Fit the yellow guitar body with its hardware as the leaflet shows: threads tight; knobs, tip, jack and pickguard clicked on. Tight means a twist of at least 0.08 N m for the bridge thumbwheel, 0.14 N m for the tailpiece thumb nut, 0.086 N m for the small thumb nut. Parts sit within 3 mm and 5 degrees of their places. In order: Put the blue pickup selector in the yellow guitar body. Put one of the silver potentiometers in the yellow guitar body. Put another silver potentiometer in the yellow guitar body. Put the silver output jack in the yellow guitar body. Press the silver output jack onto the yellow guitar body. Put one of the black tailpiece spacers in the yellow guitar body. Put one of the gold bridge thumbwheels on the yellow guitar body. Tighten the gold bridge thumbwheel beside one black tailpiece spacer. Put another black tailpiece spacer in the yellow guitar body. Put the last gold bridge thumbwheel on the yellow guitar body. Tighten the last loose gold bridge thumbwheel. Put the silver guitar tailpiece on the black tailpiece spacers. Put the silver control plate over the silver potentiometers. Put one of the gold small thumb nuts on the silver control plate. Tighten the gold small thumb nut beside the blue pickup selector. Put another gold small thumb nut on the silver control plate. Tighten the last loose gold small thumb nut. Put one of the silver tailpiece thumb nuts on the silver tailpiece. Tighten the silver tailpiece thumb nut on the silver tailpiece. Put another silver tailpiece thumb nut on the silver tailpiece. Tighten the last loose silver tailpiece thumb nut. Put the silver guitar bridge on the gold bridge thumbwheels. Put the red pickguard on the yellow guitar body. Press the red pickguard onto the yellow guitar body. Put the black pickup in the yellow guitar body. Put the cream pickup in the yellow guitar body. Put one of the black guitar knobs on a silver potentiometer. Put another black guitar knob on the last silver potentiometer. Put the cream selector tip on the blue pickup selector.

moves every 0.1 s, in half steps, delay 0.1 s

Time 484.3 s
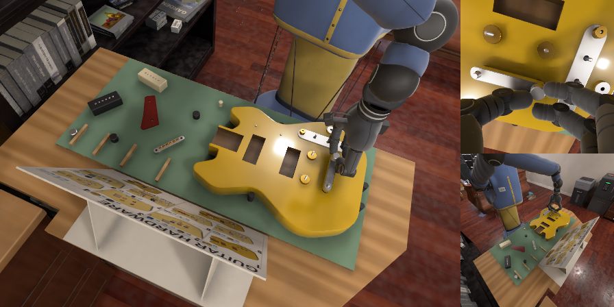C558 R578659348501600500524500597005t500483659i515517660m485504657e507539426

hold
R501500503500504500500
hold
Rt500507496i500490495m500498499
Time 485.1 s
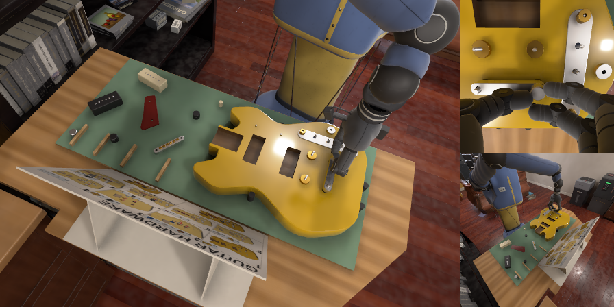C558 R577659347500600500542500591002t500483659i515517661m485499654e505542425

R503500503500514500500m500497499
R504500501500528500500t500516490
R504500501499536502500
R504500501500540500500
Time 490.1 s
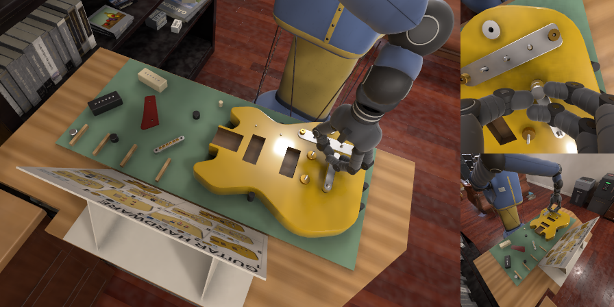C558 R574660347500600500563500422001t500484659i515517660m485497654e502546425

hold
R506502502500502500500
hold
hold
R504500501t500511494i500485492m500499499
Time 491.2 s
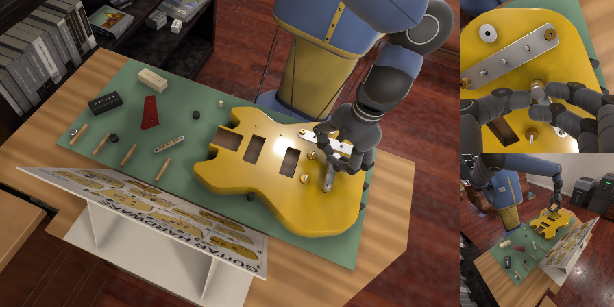C558 R574659347500600500560500420007t500481659i515520661m485500654e502544425

R502488501t500493499i500505499m500519504
R502482501t500498499i500500499m500516503
R497478501m500508502
R478474503500506500500t500502500
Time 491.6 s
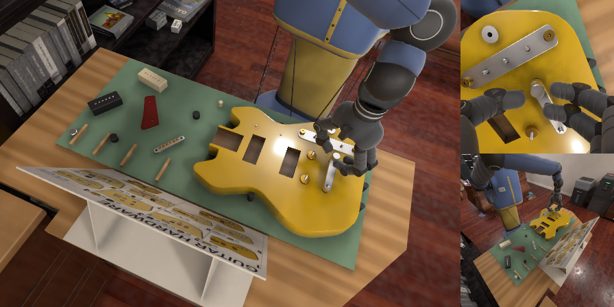C558 R574657347500600500559500420025t500474658i515524660m485520659e503543426

R452474509500512500500m500502501e471484524
R419482514501520498500e458468540
R392490517503526497500e438476548
R378494521503530497500e422498547
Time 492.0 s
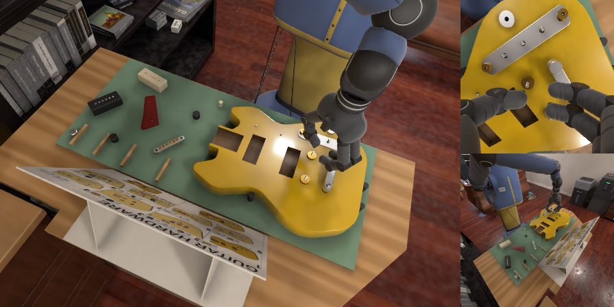C558 R561653349501600501550500414024t500476658i515523660m485522660e497539431

R376498520503530497500e416512545
R374498519505530498500e423514545
R376498520505530498500e429514545
R379498519504530499500e434516543
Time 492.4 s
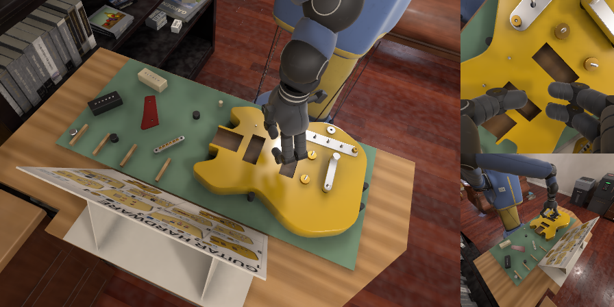C558 R535653353504600503531501405024t500476659i515523660m485522660e480539442

R377498518504530499500e439514542
R377498518504530499500e447512541
R377498518506530500500e466490541
R379498519506530500500e474486538
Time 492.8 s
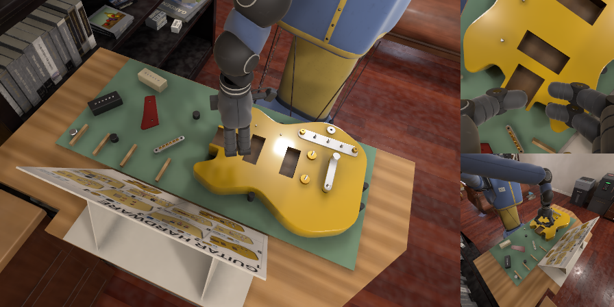C558 R509653357507600505509504400024t500476659i515523660m485522660e466541452

R379494519504530501500e468498536
R378498521504530501500e464514530
R374498519506530500500e468518525
R379498519506530500500e473518516
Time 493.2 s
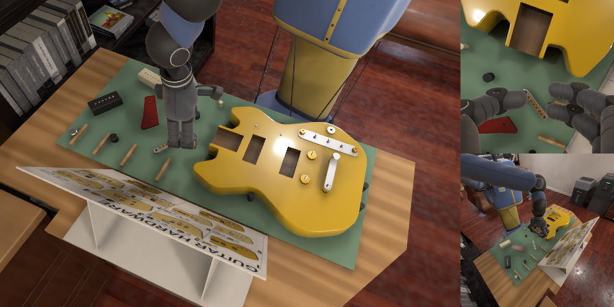C558 R482653361509599507487508401024t500476659i515523660m485522660e459540461

R379498519506530502500e476520513
R379496519506530502500e482518509
R376498520506530502500e485522501
R379496519506528502500e492520493
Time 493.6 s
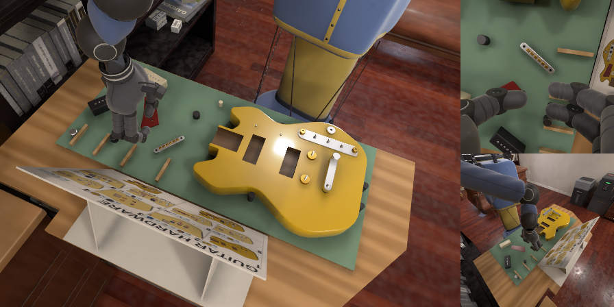C558 R456653365511599509465512407024t500476659i515523660m485522660e453543466

R381498520508528503500e504514482
R379496519508530503500e516510472
R380498517508530503500e518522462
R381508518508528503500e514542454
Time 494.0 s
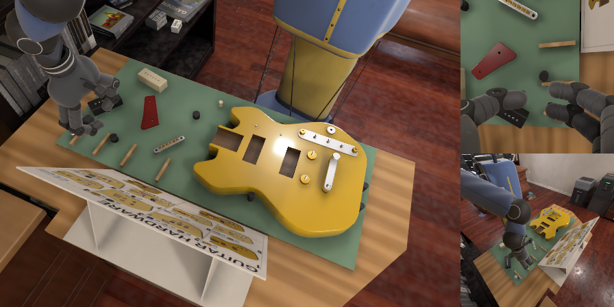C558 R429653369514598511446517417024t500476659i515523660m485522660e453545465

R388524518508528503500e511562445
R415554513508528503500e503578448
R447574507505524504500
R477568505505514504500
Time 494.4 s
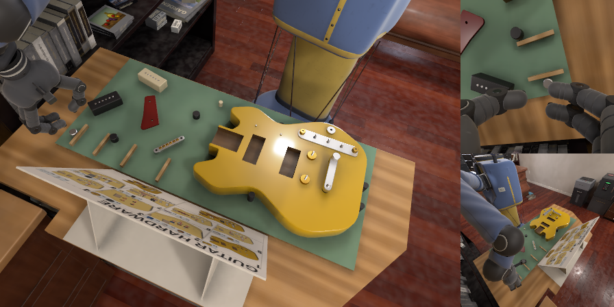C558 R408661372516598513430521431024t500476659i515523660m485522660e454555456

R495546502501506503500
R506520500
R506506502499500502500
R504498501
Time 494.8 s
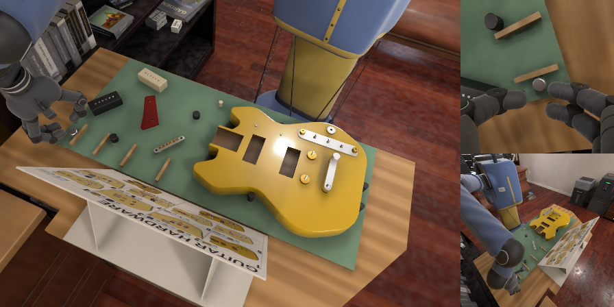C558 R406670372516598513427521435024t500476659i515523660m485522660e452563455

hold
R504498501
R506506500
R507516498
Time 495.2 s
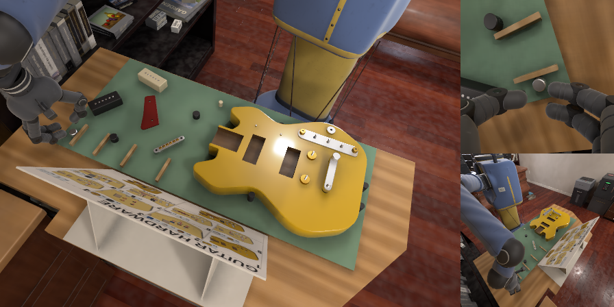C558 R406670372516598514427521435024t500476659i515523660m485522660e452563454

R507522498
R504520499
R504512501
hold
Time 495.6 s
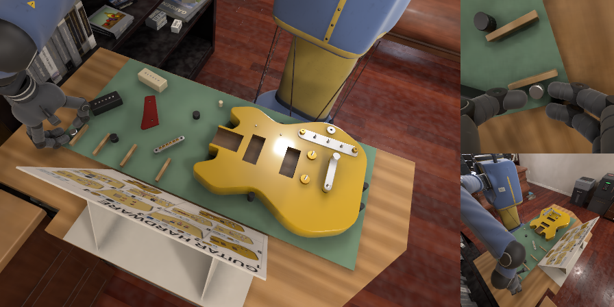C558 R406675371516598514427521435024t500476658i515523660m485522660e451566454

hold
hold
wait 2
R505498504
hold
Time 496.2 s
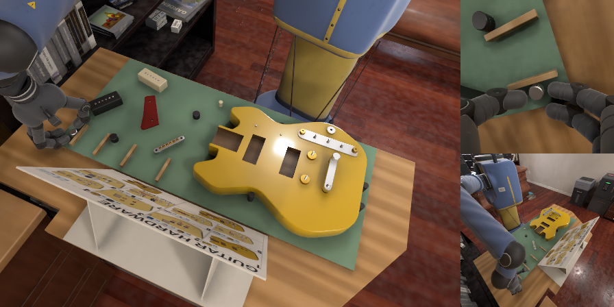C558 R407675371516598513427521435024t500476659i515522660m485522660e451566454

Ri500500501
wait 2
R504498501502498501500t500505500i500495500m500495500
hold
R504498501i500495500m500495500
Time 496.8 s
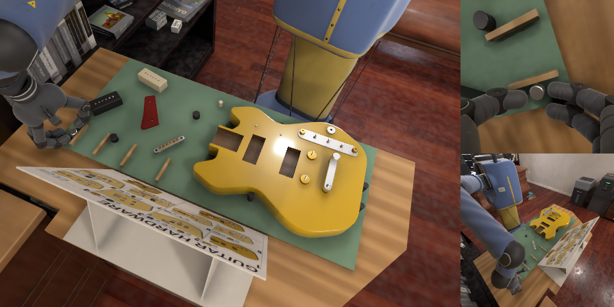C558 R407675371516598514427521434022t500477659i515521660m485521660e451566454

Rt500503500i500495500m500495500
Rt500498500i500495500m500495500
R502496501i500500499m500495500
Ri500501500m500495501
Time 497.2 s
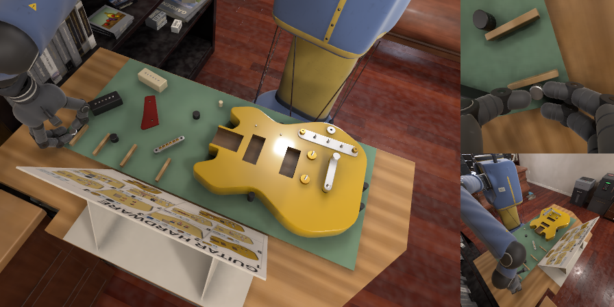C558 R407675371515598514428521434013t500480659i515516661m485515660e451566454

Rm500495500
Ri500501500m500495500
Rt500503499i500498499m500499499
R504494501t500506498i500496498m500499498
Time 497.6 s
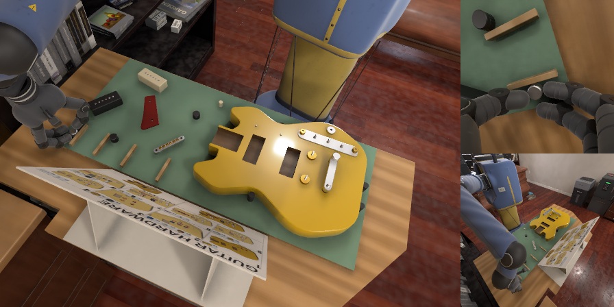C558 R406675371515598514428521434012t500478659i515517660m485509660e452566453

R504490501t500508497i500494498m500497498
R504484501
R504480501t500506498i500494498
R506476502i500492497m500498500
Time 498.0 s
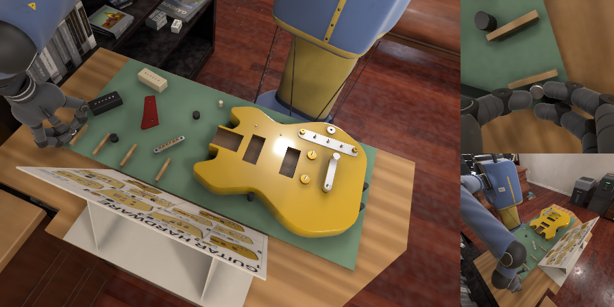C558 R406674371515598514428521434007t500482658i515516660m485506658e452566453

R506474502
R503480503t500506498i500491496m500498500
Rt500506497i500490495
hold
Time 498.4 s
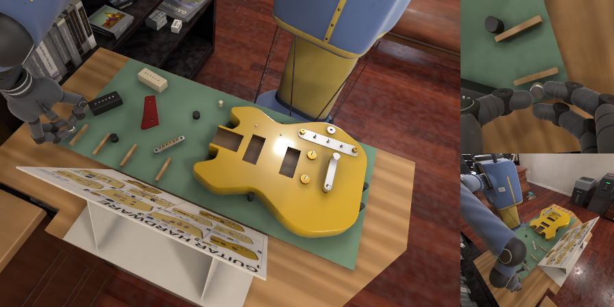C558 R407670371515598514428521434005t500483659i515516661m485504658e453563453

R504498501
hold
hold
Re502524488
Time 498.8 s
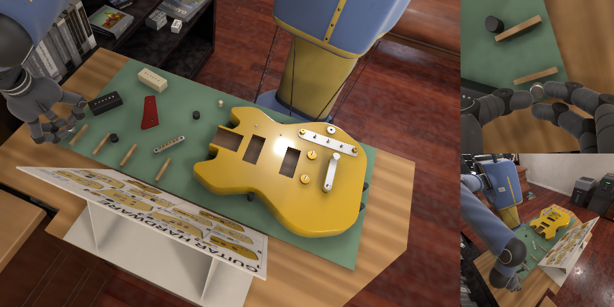C558 R406670371515598514428521434005t500483659i515516661m485503658e453564453

Re497532490
R504484501
R506456502e522484485
R524430498497492501500e531442492
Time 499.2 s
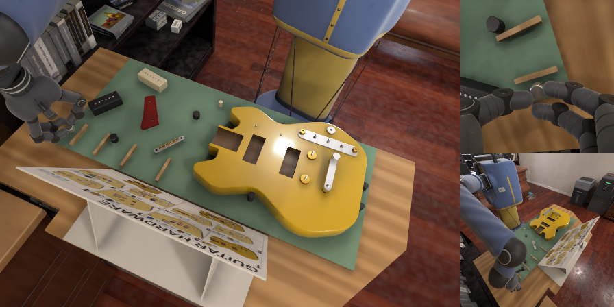C558 R406668371516598514428521434005t500483659i515516661m485503658e452565453

R549412492496478501500e535424504
R580424484496468501500e529436508
R602456475496464501500e522452510
R617484469496464501500e517466506
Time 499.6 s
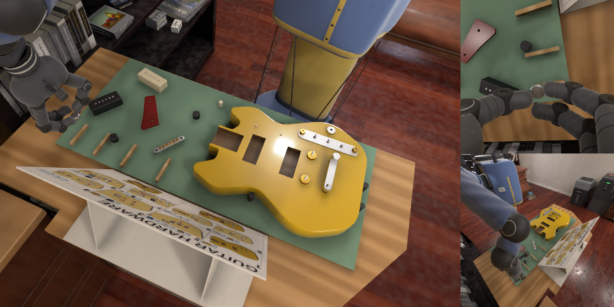C558 R418653368512598513440518422004t500483659i515516661m485503658e457549456

R621494468494464500500e515474501
R624496467494462500500e518478496
R623494469496464501500e524482487
R626496468496464501500e526490480
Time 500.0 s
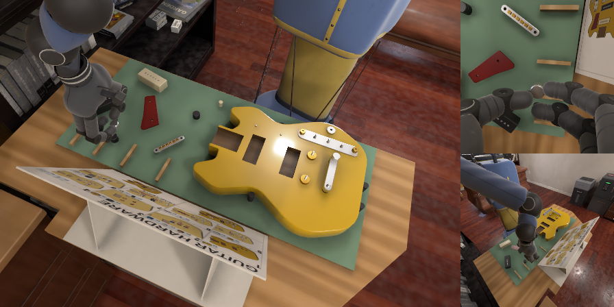C558 R443652361508599513463514408004t500483659i515516661m485503658e461541458

R624496467496464499500e526496475
R622498467496462499500e531498471
R622496467496462501500e540492465
R623498469497464501500e549490462
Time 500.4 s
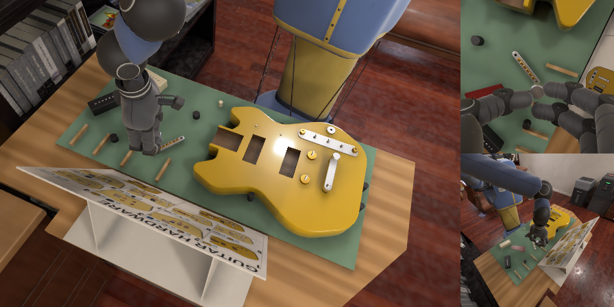C558 R468652354504599512489512401004t500483659i515516661m485503658e467537454

R626496468497464501500e554490460
R624498467498464499500e558494457
R621496468498464499500e562492456
R621498468499462502500
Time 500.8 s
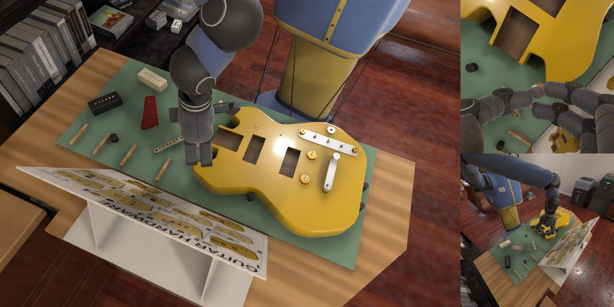C558 R494652347500599511515511402004t500483659i515516661m485503658e479534446

R626498468499462502500
R624498467499464502500
R621496468499464502500e583496457
R623496469500464500500e592494456
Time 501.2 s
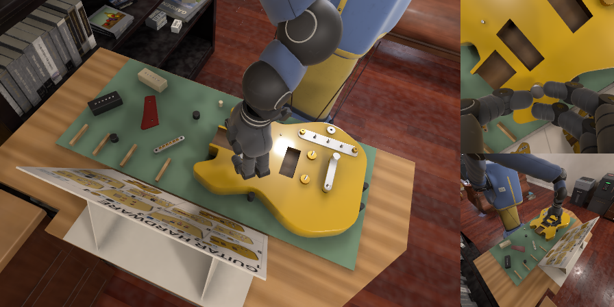C558 R519652340495599510541511410004t500483659i515516661m485503658e494532437

R626496468500462500500
R622498467501462503500
R621500468501464503500
R619500470501466503500e589524459
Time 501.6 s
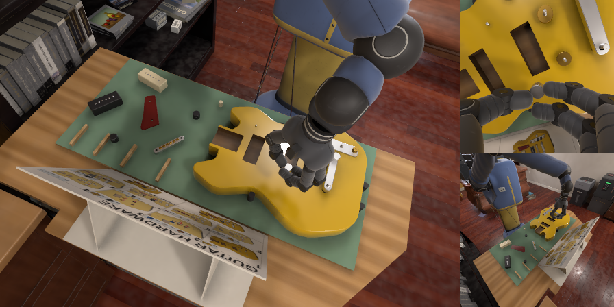C558 R545652334491599509564513424004t500483659i515516661m485503658e515530429

R609502473501468503500e584528462
R586508477501474503500e568530469
R556514486500482500500e537534473
R527514495500490500500e507532481
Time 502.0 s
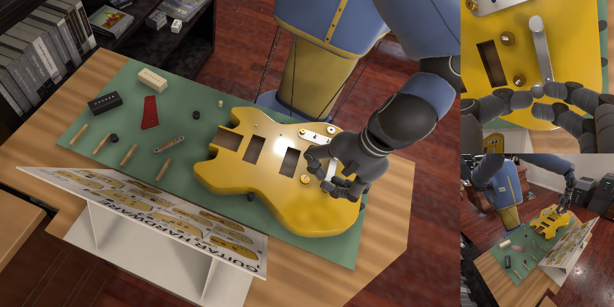C558 R565654328487599508578515440004t500483659i515516661m485503658e533534421

hold
hold
Rt500506497i500489494
hold
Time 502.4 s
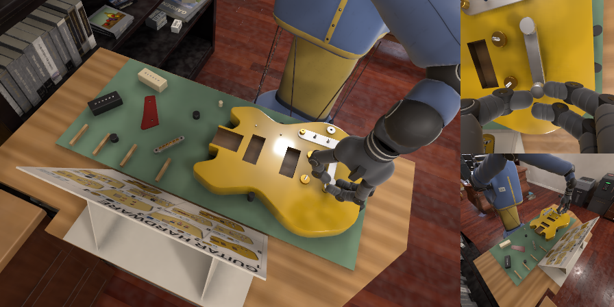C558 R567655327487599508580515442004t500483659i515516661m485503658e534538419

hold
hold
R497498501
hold
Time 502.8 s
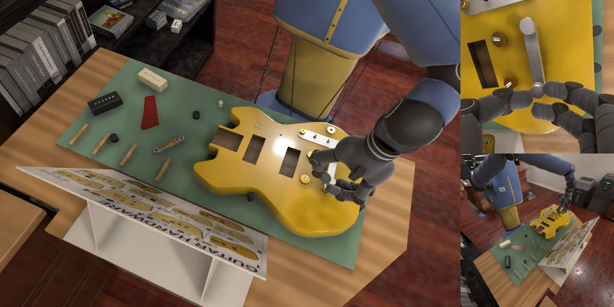C558 R567655327487599508580515442004t500483659i515516661m485503658e534538419

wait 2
R501498503
R503500503
R505502504
hold
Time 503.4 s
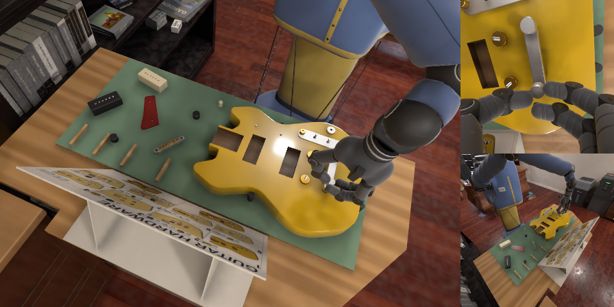C558 R567656327487599508580515442004t500483659i515516661m485503658e533538419

R501500503
R501502503
R501502503
R501504503
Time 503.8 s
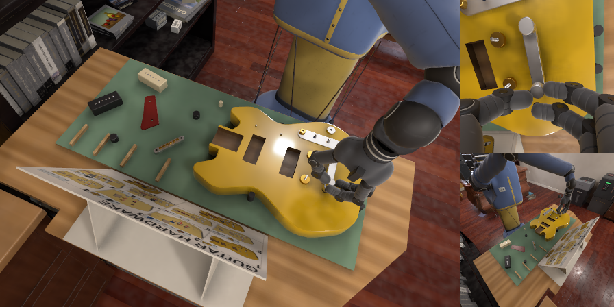C558 R567656328487599508580515442004t500483659i515516661m485503658e533538419

R501504503
R501504503
R499502502
hold
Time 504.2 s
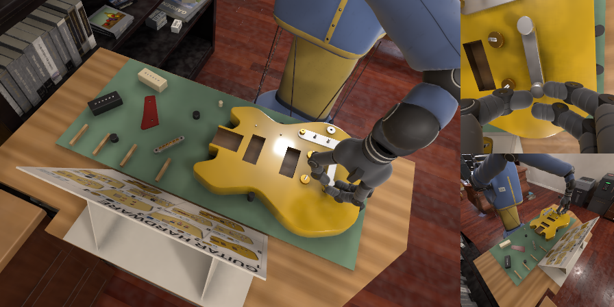C558 R567658328487599508580515442004t500483659i515516661m485503658e533539419

hold
Rt500503499i500494497
R501500503500498500500t500501500i500499500
R501498503t500498500i500502500m500502500
R499498502500500500500t500497500i500503500m500503500
Rt500495500i500505500m500505500
Rt500493500i500507500m500513501
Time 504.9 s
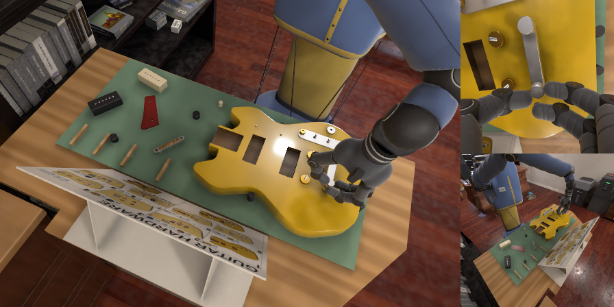C558 R567658328487599508581515443007t500481659i515518661m485505658e533539419

Rt500496499i500505499m500515501
R501496503i500502499m500512501
R501494503m500507501
R501488503i500499500
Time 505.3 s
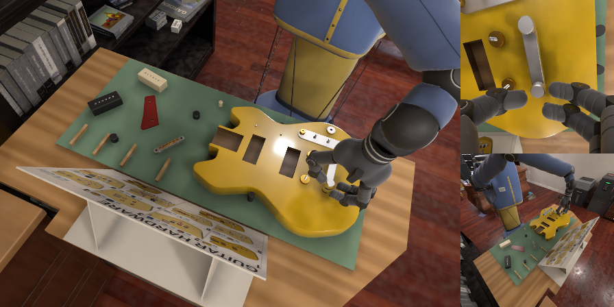C558 R567658328488599508580515442023t500476658i515523660m485519659e533539419

R501482503
R501478503500496500500
R501482503503468497500
R501486503506438494500
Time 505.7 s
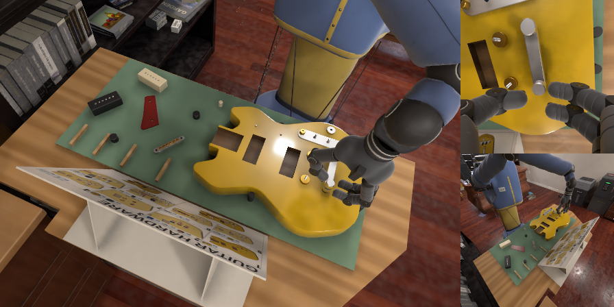C558 R567655328487599508581515443024t500476658i515523660m485522659e533538419

R501492504509420493500e506486508
R501494504509412493500e500490506
R499494502507412492500
R499494504507416492500
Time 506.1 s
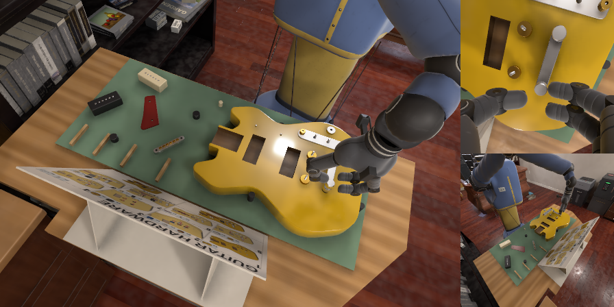C558 R567653328489599507599512494024t500476658i515523660m485522660e534534422

R500496506507414492500e498492506
R502496505507412492500
R501498504507410492500e502490507
R500498506506412494500e496492505
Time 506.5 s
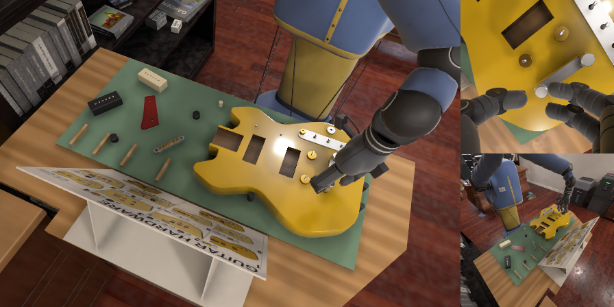C558 R567653328491599506584505554024t500476658i515523660m485522660e535530424

R502496507505412493500
R501496504505414493500e494492506
R501496504505414493500
R501498504505414493500
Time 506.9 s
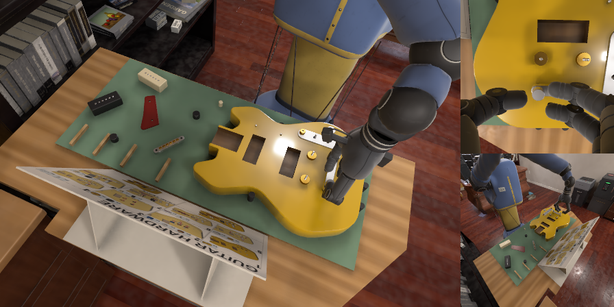C558 R567653329492600504534498594024t500476658i515523660m485522660e535526426

R501498504505414493500e498494506
R502498507504414495500e492498504
R501500504502414494500e490500503
R501498504502414494500e494496504
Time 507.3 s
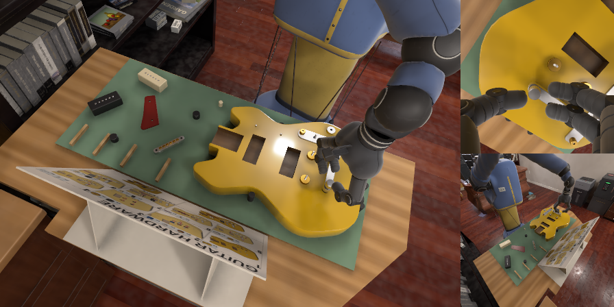C558 R567653330495600504472495596024t500476658i515523660m485522660e535524428

R501498504502412494500
R501498504502412494500e499496502
R501500504501412496500
R499500502501416496500e494502500
